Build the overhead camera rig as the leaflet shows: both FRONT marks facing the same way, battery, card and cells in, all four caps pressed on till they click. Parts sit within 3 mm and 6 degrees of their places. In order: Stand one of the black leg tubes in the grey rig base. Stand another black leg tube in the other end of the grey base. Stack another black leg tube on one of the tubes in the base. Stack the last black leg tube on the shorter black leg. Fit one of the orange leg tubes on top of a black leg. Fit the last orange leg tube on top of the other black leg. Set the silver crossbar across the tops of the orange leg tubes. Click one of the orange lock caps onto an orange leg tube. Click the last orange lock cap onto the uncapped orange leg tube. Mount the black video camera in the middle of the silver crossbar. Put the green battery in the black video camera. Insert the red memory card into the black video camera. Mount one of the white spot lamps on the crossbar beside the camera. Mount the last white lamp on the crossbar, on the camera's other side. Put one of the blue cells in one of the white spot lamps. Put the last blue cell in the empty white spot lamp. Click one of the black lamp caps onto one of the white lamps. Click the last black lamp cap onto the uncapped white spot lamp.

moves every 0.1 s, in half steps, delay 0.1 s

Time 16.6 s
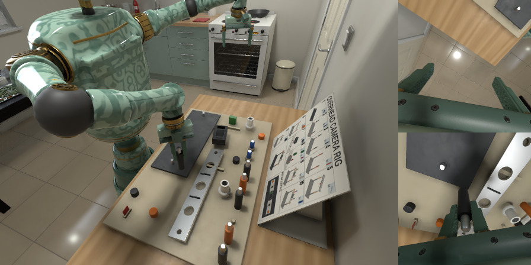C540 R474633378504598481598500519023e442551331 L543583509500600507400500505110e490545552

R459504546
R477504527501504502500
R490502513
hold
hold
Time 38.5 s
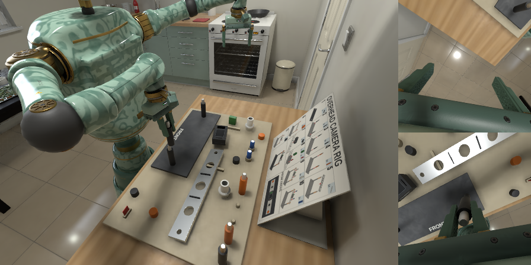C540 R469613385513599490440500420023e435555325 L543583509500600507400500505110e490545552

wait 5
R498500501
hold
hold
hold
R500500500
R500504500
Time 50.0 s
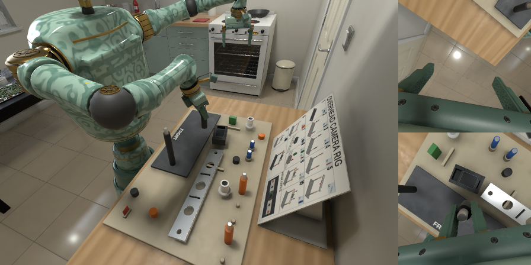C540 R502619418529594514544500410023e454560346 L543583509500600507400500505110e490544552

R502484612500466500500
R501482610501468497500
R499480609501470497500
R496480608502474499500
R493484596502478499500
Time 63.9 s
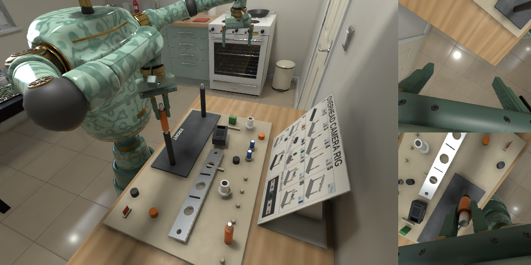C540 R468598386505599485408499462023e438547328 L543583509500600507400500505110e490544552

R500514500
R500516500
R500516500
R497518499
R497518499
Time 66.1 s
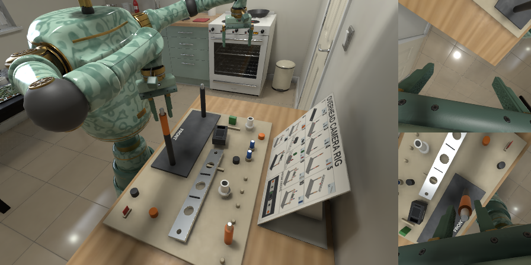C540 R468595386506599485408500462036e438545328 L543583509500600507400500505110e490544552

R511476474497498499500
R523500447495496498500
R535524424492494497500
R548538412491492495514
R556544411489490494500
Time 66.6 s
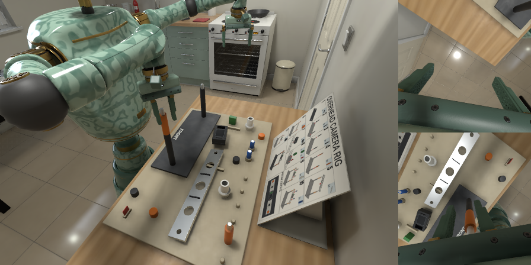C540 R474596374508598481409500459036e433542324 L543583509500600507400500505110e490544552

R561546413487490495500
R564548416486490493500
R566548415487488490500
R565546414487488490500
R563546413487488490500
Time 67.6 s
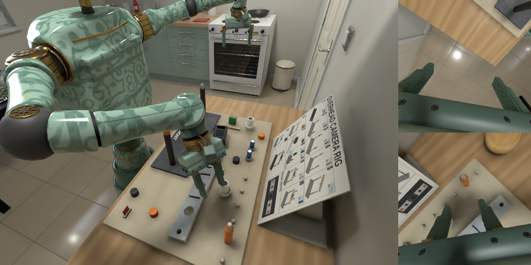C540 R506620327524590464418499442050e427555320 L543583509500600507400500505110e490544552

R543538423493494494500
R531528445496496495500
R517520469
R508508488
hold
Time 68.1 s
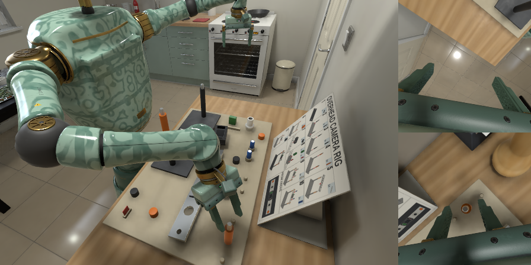C540 R514628312528588462421499439050e429562321 L543583509500600507400500505110e490544552

hold
hold
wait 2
R501516502
R501530502
R501536502
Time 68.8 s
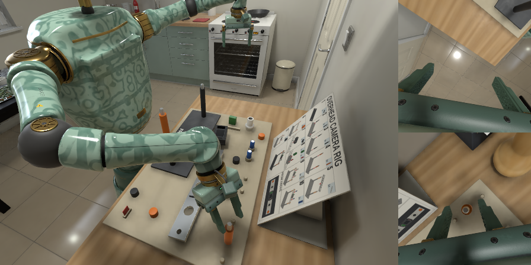C540 R514631312529588462421499439050e430564322 L543583509500600507400500505110e490544552

R498534501
R498534501499500498500
R498532501
R500532500
R500532500
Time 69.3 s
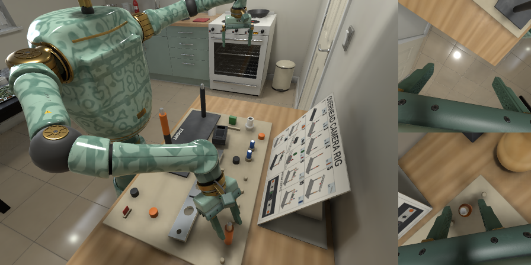C540 R514640312529588461421500439050e431569324 L543583509500600507400500505110e490544552

R500526500
R498518501
R498510501
hold
hold
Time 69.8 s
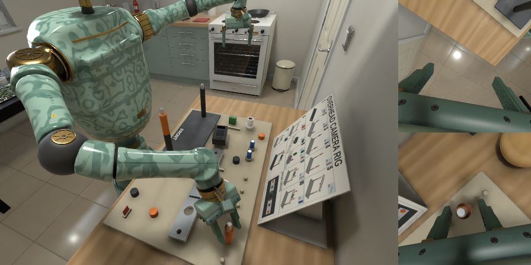C540 R514645312529588461421499439050e431571325 L543583509500600507400500505110e490544552

R500498500500500500462
hold
hold
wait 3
R499478503
R497456508500498500500
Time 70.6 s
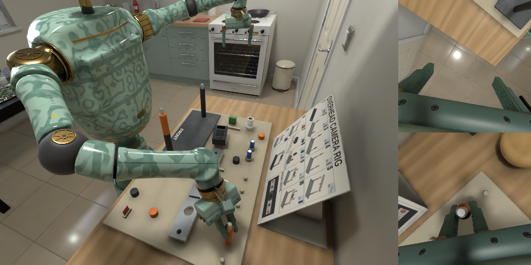C540 R514644312529588462421499439023e431571324 L543583509500600507400500505110e490544552

R495442528500492500500
R492440553500486500500
R491444576500480500500
R491448591500476500500
R490454600501474502500
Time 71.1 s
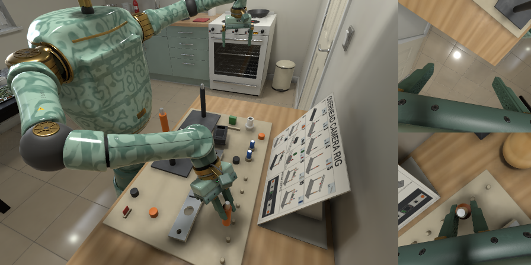C540 R513630324534587465428500430023e429562321 L543583509500600507400500505110e490544552

R492458603501472502500e513470505
R493462605501468502500e517472508
R493462607500468500500e517476510
R491464608500468500500
R492466610500466500500
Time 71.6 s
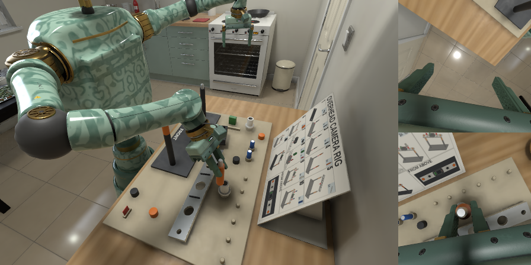C540 R511620349541587474447500415023e432557323 L543583509500600507400500505110e490544552

R493468607501464502500
R493468607500464500500
R494468609500464500500
R492470610502462499500
R492470610502462499500
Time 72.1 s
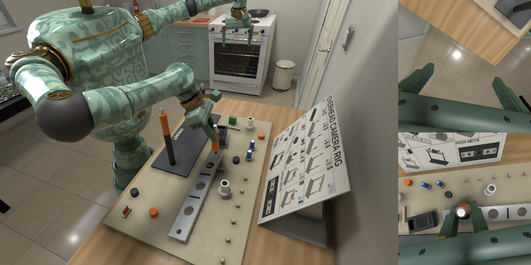C540 R510611378547587488477499403023e440552329 L543583509500600507400500505110e490544552

R491470608500464500500
R492472610500464500500
R492472610500464500500
R490472609502464499500e535480552
R487472608502464499500e534482555
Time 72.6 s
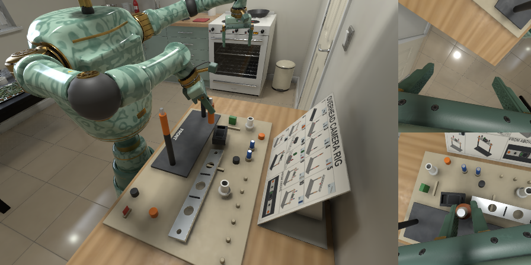C540 R508603410548587506514499401023e452547344 L543583509500600507400500505110e490544552

R487474608500466500500
R490474609500468500500
R490474609502470499500
R485476608502470499500
R483476607500472500500
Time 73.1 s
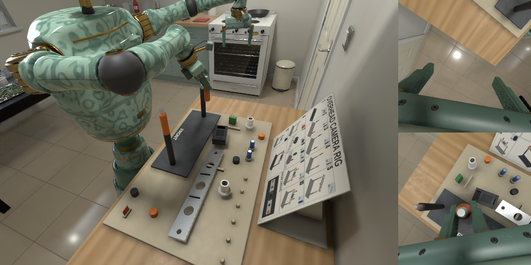C540 R506596439544587520542500409023e461544361 L543583509500600507400500505110e490544552

R484478607500474500500
R487484597502478499500
R486490580502484499500
R490498554502490499500
R494502531502494499500
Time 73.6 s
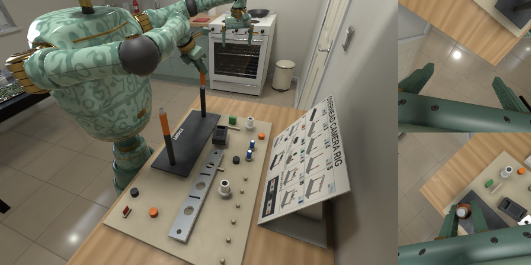C540 R502592464540587529559500419023e464543379 L543583509500600507400500505110e490544552

R497504512
hold
hold
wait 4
R500500500
R500506500
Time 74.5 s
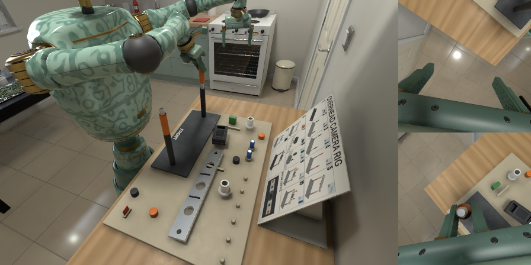C540 R502593466539587530561500420023e465544380 L543583509500600507400500505110e490544552

R499510498
R499510498499500503500
R499510498
R498510501
R498510501
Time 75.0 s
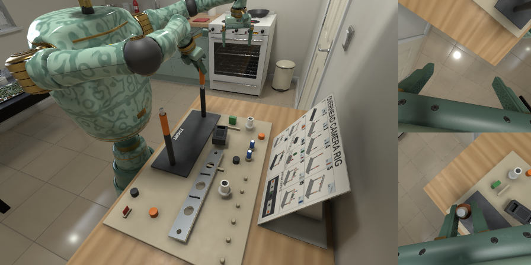C540 R502595466538588529560500420023e465545380 L543583509500600507400500505110e490544552

R498510501
R499510498
R500508500
R500508500
R498510501
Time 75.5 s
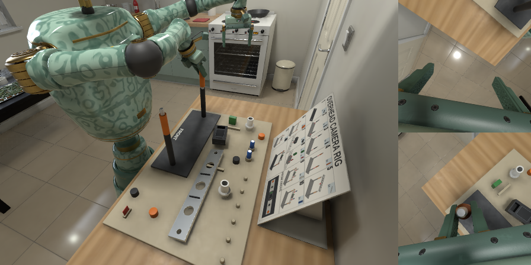C540 R502599466538588529560500420023e465547380 L543583509500600507400500505110e490544552

R497510499
R497510499
R500510500
R500510500
R497512499
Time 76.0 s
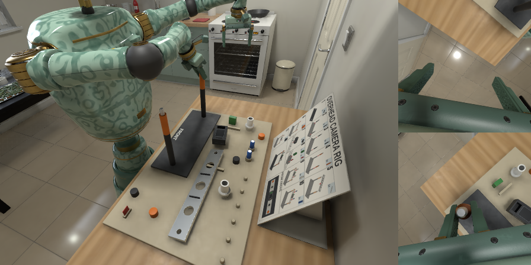C540 R502601466538588530560500420023e465549380 L543583509500600507400500505110e490544552

R500516500
R500518500500500500500
hold
R503500501
R503500501
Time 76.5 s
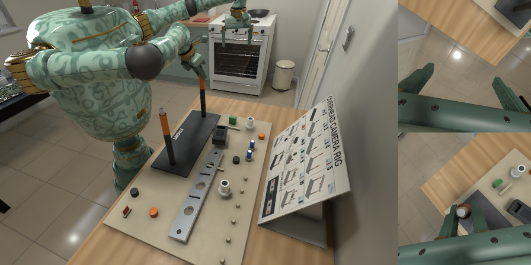C540 R502601466539587530561500420023e465549380 L543583509500600507400500505110e490544552

hold
hold
hold
hold
R500500500500500500513
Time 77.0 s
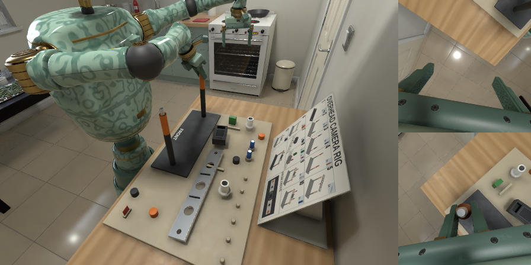C540 R502601466538587530560500420023e465549380 L543583509500600507400500505110e490544552

hold
hold
hold
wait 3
R498488501
R498470501
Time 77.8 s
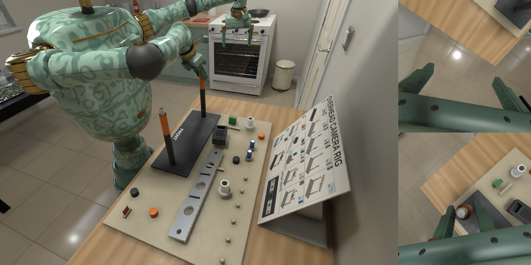C540 R502601466538587530560500420036e465549380 L543583509500600507400500505110e490544552

R497452499
R497442497
R491452484
R482474462498498501500
R479504435497494503500
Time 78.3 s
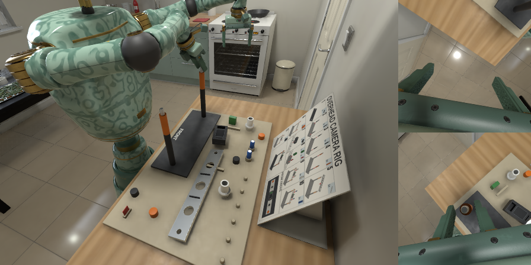C540 R501590464539587530561500420036e464541376 L543583510500600507400500505110e490544552

R483530414497492503534
R494548403495490504500
R502554403494488507500
R508556405492488508500
R510556407492486506500
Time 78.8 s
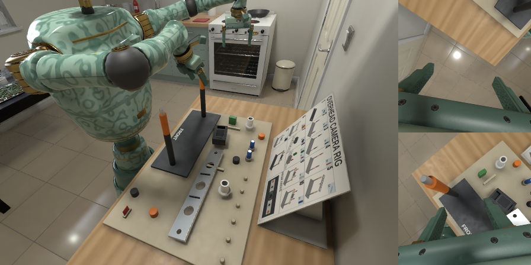C540 R499598443534590529567499425070e460546359 L543583509500600507400500505110e490544552

R514556405492486506500
R513556403492486506500
R513556403491484504500
R510556405489484505500
R507554404489484505500
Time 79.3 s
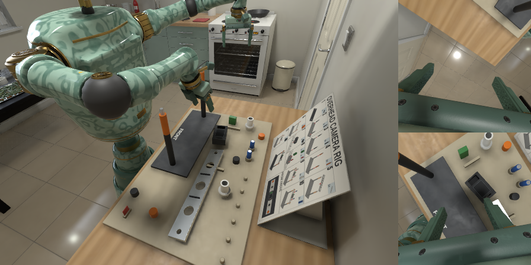C540 R502615415524593526577497437070e450553340 L543583509500600507400500505110e490544552

R505554404489484505500
R502554403491484504500
R497554401491486504500
R495552400491486504500
R491552402490486502500
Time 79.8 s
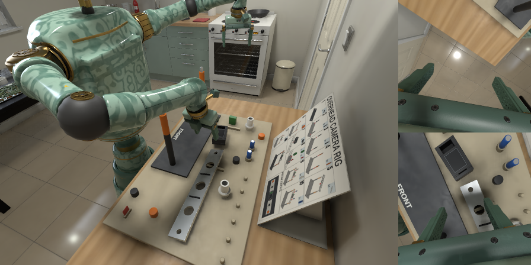C540 R502630390517596521586496448070e441558331 L543583509500600507400500505110e490544552

R485552402490486502500
R479552405490486502500
R475552411492488501500
R473548422494492501500
R480538443496494500500
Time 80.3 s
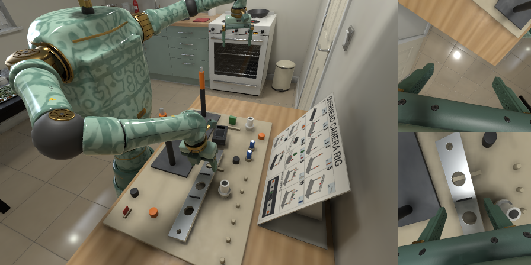C540 R498642367513598515591494459070e434561324 L543583509500600507400500505110e490544552

R486528467
R495516487498498501500
R497506497
hold
hold
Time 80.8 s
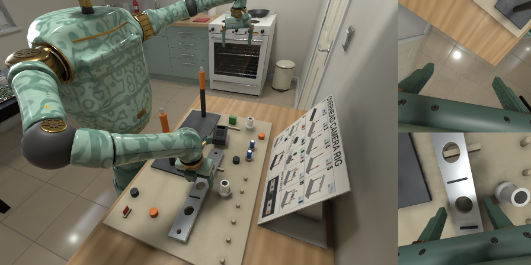C540 R494649359512598514592494462070e430564322 L543583509500600507400500505110e490544552

R500500500
R500510500498500496500
R501520502495500493500
R501526502495500493500
R500526500
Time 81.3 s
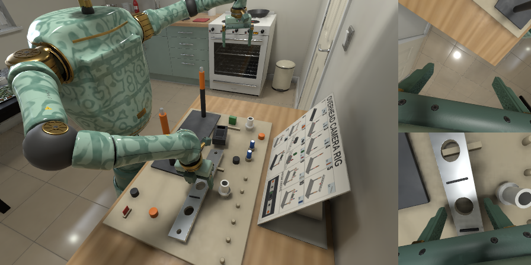C540 R495653359516598511592490462070e430566323 L543583509500600507400500505110e490544552

R500522500
R500516500
hold
R498502501
hold
R498500501499500498476
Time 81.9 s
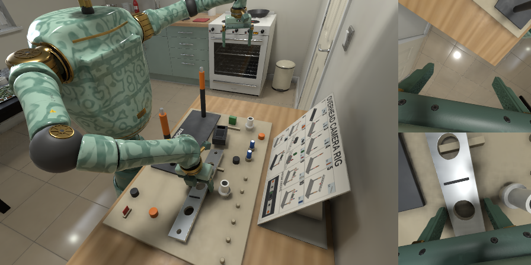C540 R495656359516598511592489463070e430568323 L543583509500600507400500505110e490544552

hold
hold
hold
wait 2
R498476501503500501500
R498448501
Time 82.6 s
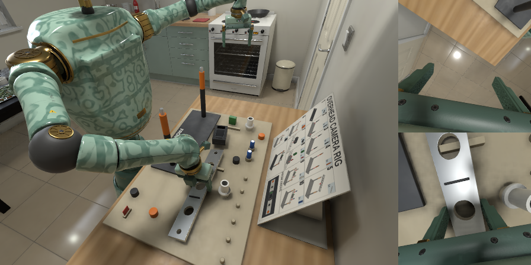C540 R495656359516598511592489463058e430568323 L543583509500600507400500505110e490544552

R499414507501500502500
R495392515502500504500
R498384525502500506500
R497388534502500506500
R496394543502500506500
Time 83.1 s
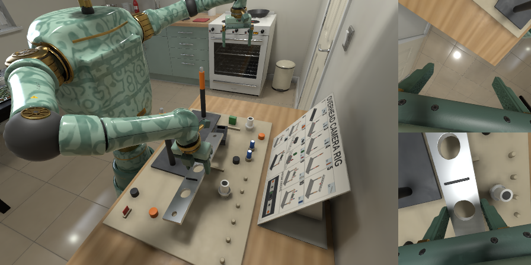C540 R494630363512598512592493462058e429553321 L543583509500600507400500505110e490544552

R495394550502500506500
R495398559503500507500
R495402565503500507500
R496408571503500507500
R495414576505500507500e530452535
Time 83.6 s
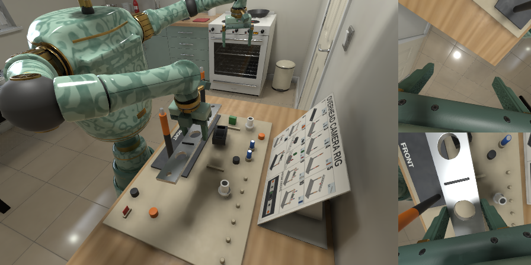C540 R493605379506599515592500462058e434540326 L543583509500600507400500505110e490544552

R491420582505500507500e532456539
R489428587503500507500e537460547
R487436592503498507500e539468551
R487444597504498505500e538470553
R482456601504500505500
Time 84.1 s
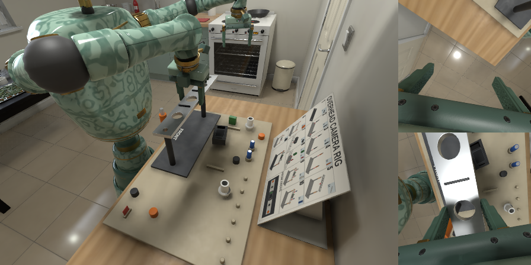C540 R491589399500599517592507462058e442532335 L543583509500600507400500505110e490544552

R477466603502500506500
R473486596502500506500
R473500585
R479508557503498503500
R487510530
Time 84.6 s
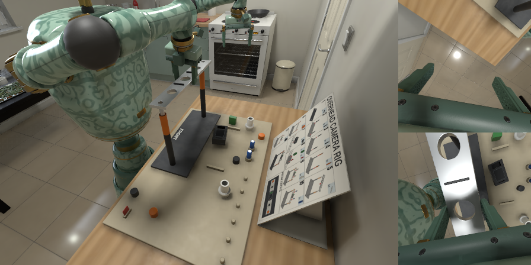C540 R485584424496598519592511462058e452528350 L543583509500600507400500505110e490544552

R494506511
hold
hold
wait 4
R499500498
R499504498501500502500
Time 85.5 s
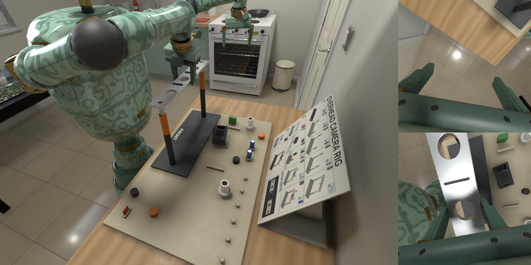C540 R484586426495598520592512462058e453530352 L543583509500600507400500505110e490544552

R500506500
R498506501501500502500
R498506501501500502500
R497506499
R499506498
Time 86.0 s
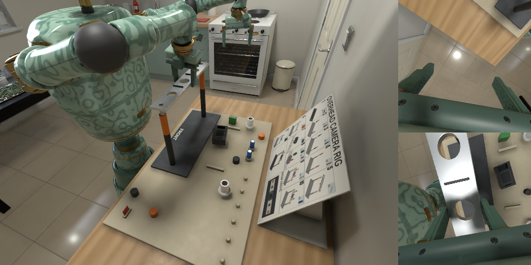C540 R484588426494598520592514463058e454531352 L543583509500600507400500505110e490544552

R499508498
R498508501
R498506501
R498506501
R498506501
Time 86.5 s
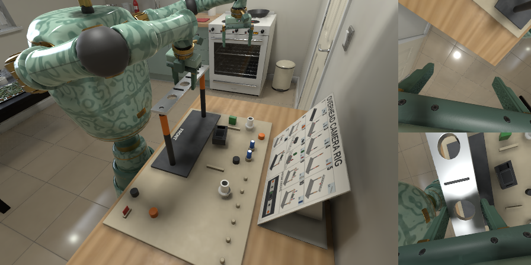C540 R484591426494598520592514462058e454533352 L543583509500600507400500505110e490544552

R497506499
R499506498
R500506500
R500508500
R498508501
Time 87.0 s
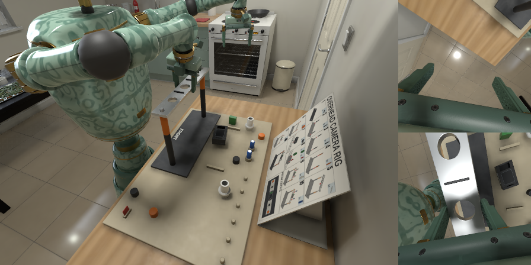C540 R484594426494598520592514463058e455535352 L543583509500600507400500505110e490544552

R497506499
R497508499
hold
R500496500
hold
